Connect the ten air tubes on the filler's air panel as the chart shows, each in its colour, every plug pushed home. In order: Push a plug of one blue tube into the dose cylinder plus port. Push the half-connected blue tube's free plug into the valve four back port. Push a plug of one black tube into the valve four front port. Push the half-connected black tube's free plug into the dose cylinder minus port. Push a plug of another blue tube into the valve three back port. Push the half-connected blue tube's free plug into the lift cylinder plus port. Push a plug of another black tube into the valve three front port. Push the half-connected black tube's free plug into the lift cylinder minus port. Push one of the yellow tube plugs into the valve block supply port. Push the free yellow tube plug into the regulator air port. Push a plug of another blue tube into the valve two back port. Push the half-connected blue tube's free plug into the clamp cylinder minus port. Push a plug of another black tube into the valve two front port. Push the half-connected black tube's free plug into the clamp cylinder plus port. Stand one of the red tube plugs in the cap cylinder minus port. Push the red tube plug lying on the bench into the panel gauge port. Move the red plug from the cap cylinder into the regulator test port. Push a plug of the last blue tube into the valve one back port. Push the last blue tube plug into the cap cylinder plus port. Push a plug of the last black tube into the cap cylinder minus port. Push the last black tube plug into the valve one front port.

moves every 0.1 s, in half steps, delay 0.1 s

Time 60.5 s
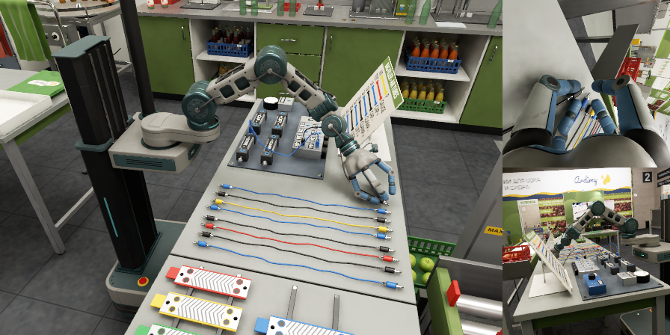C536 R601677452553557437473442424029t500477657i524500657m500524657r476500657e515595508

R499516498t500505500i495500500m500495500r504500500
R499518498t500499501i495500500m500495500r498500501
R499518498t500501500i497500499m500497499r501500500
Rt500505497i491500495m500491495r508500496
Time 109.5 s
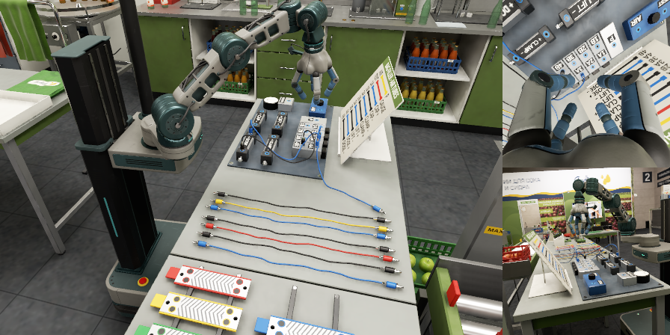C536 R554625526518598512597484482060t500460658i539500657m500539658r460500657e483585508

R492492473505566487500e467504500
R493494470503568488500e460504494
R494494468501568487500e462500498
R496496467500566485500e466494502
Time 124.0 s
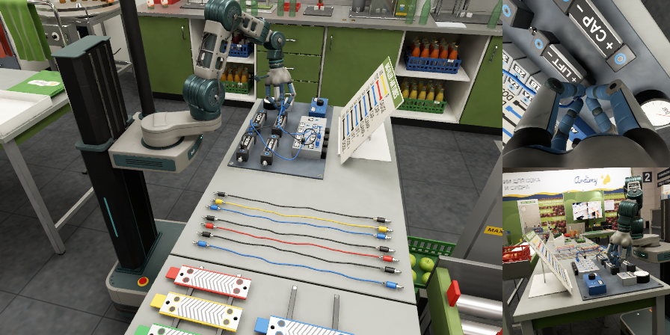C536 R530665583513597478526518595007t500483656i510500653m500509653r480500656e477568555

R500504500i476500483r531500481
R499508498
R499512498r530500481
R501514497
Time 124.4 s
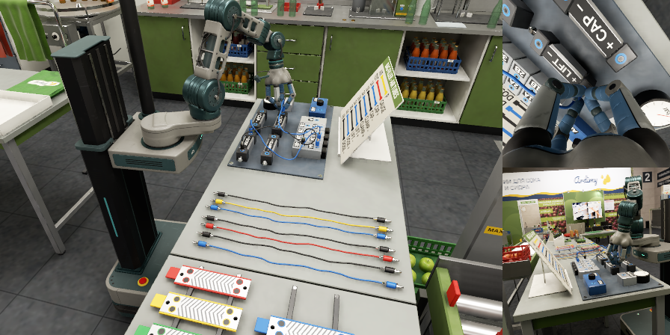C536 R531665583514596478526518595005t500484655i509500653m500508653r481500655e477568555

R501518497
R501522497501500502500
R501524497
R500524496
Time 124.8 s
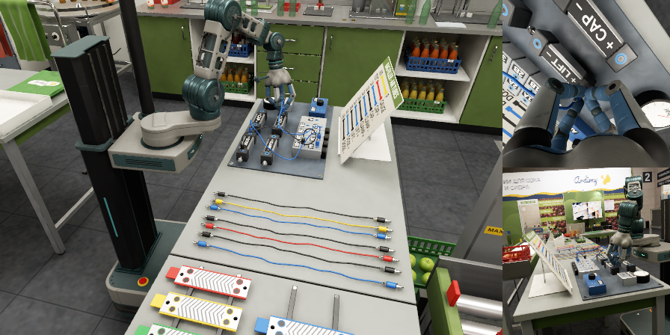C536 R530667583514596478526518595004t500485654i509500653m500508653r481500655e477568555

hold
hold
R500510496t500515492i480500487m500481487r526500485
R500504496t500513494i482500489m500483489r524500487
R500504496t500508496i489500493m500490493r518500491
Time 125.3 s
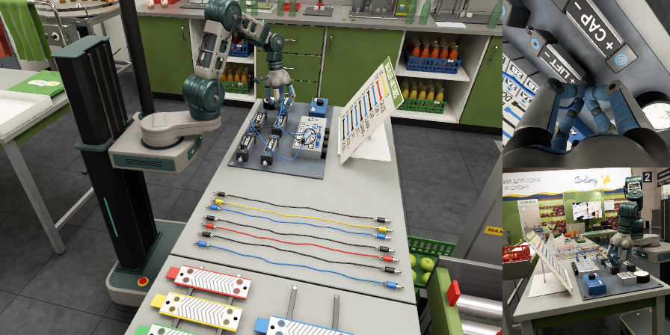C536 R530667583515596478526518595005t500485654i509500653m500508653r481500655e477568555

Rt500499500i503500500m500504500r506500498
R502504495t500493502i513500504m500514504r497500501
Rt500492503i513500504m500514504r496500502
Rt500492503r496500502
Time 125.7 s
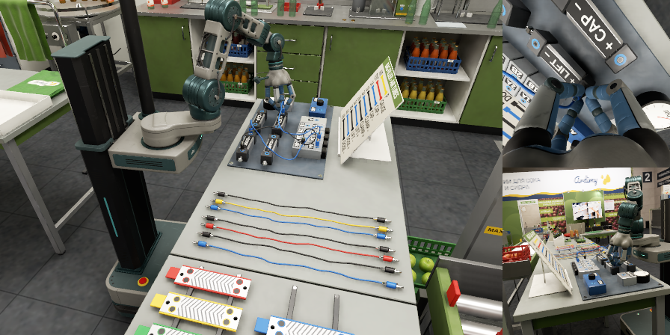C536 R530667583514597478525518595016t500481656i516500655m500516655r479500656e477568555

R502500495t500491502i509500502m500509502r493500502
R499476498503502501500t500495501
R499448498503508503500t500498499r497500499
R499422487506528504500t500501499r500500499
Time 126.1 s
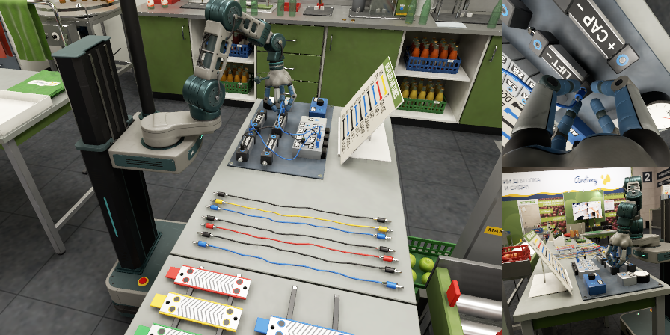C536 R531664582513597479527517595036t500472658i526500658m500526658r472500658e476567553

R498408481508548503500
R496410471510562502500
R493420464510566502500
R490432458510568502500
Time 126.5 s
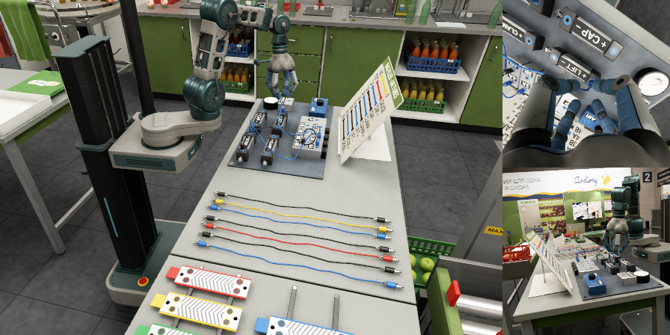C536 R530645578504598482559512580036t500473657i527500658m500527658r473500657e473564546

R488444455510568502500
R486454454509568500500
R485462452508568499500
R482468451507568497500
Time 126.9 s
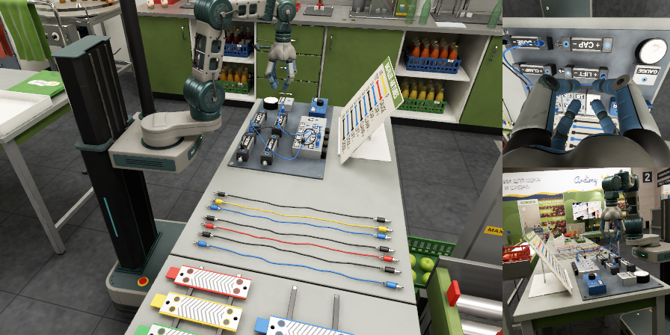C536 R527633568497599490590507542036t500473657i527500658m500527658r473500657e468562538

R480474450507568497500
R477478449508568494500
R477482449507568492500
R477486449506566493500
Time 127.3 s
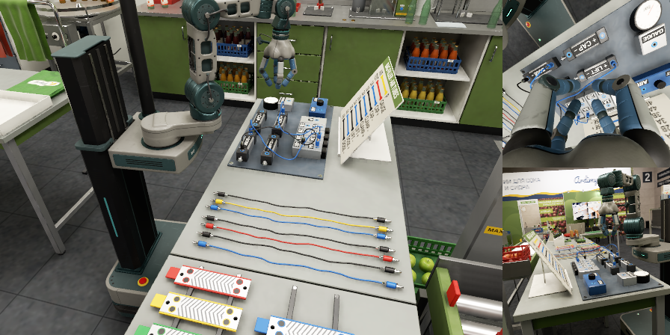C536 R523628558498600497600502493036t500473657i527500658m500527658r473500657e456561530

R477490449506566493500
R474492448503568492500
R473494449502568490500
R473496451501566488500e443514486
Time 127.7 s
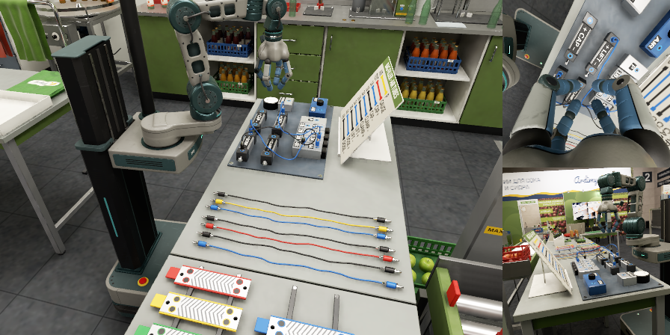C536 R518626547504600501584497446036t500473657i527500658m500527658r473500657e444563527

R473500449500566489500
R471502450497566488500
R472504451495566489500
R472506451492566488500
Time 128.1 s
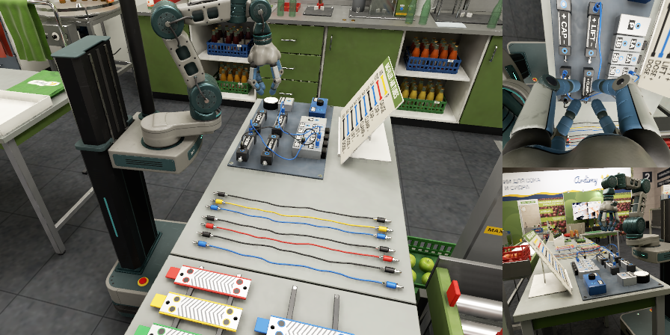C536 R512626535513599497547491412036t500473657i527500658m500527658r473500657e432567527

R473508449491566489500
R472510451489566490500
R472512451487568491500
R473512451485566491500
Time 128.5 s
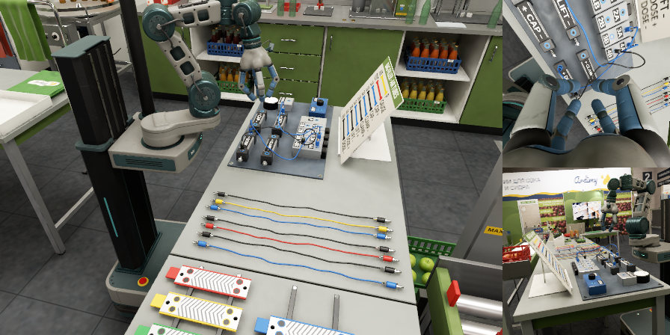C536 R506627524517597484499484401036t500473657i527500658m500527658r473500657e427568532

R473512451484566494500
R473514451482566495500
R473516451481566497500
R475516450481566497500
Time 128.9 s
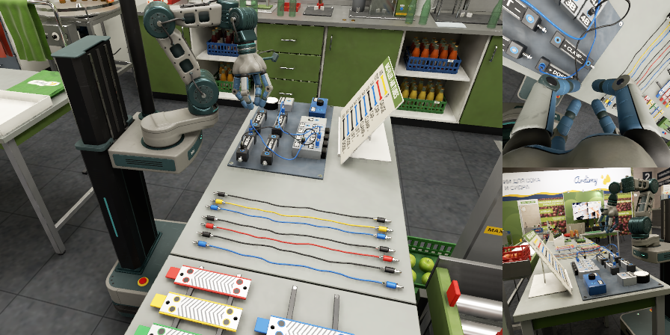C536 R500630513510594467451476416036t500473657i527500658m500527658r473500657e430566537

R478518451480566500500
R477520449481566502500
R479522448480564505500
R479522448481564506500
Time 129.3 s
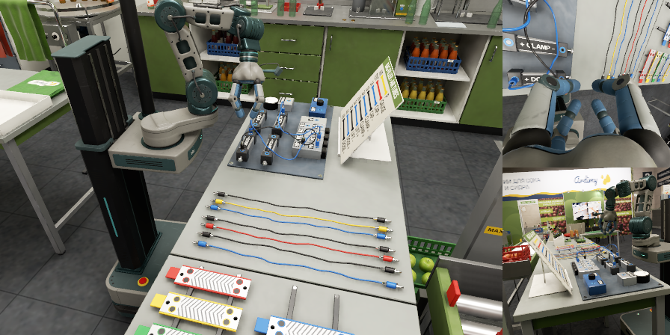C536 R495634501490589455418467453036t500473657i527500658m500527658r473500657e442562540

R481524447482564508500
R481526447483564510500
R483528446485564511500
R483528448486564513500
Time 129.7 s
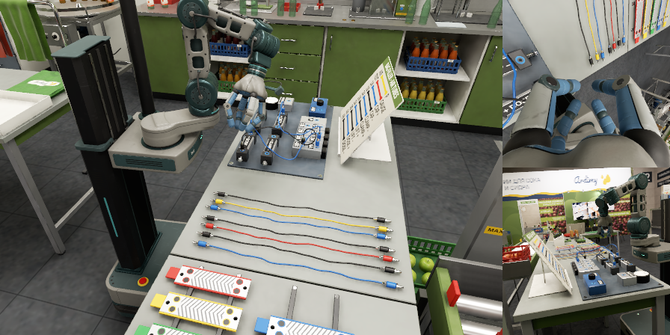C536 R490639490462581455409458501036t500473657i527500658m500527658r473500657e464562537

R483532448489564516500
R486536449492566517500
R487536451493562514500
R492530462494550511500
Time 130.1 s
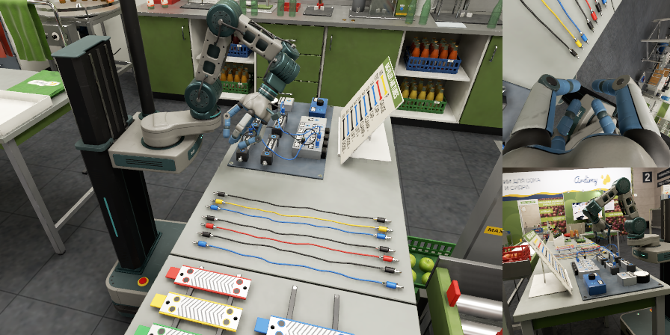C536 R486646480436572475426450546036t500473657i527500658m500527658r473500657e488569523

R493524475498536510500e544524423
R495522480499530507500e522514418
R492522477499530507500e509514413
R494526481501534506500e510522414
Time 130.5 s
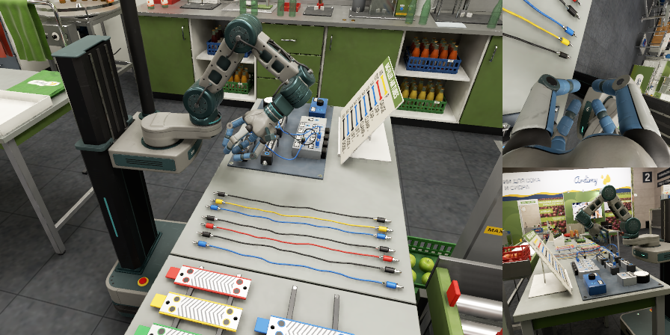C536 R484651474426567493446448566036t500473657i527500658m500527658r473500657e495574505

R494532483502540505500e513528422
R498532486501538502500e512526440
R500528489500530500500e504516461
R498516496502518499500
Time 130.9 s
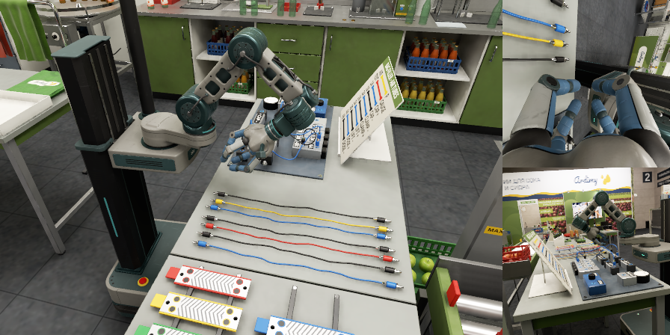C536 R484658471424564513467446578036t500473657i527500658m500527658r473500657e498579492

hold
hold
hold
R491510480499498503500
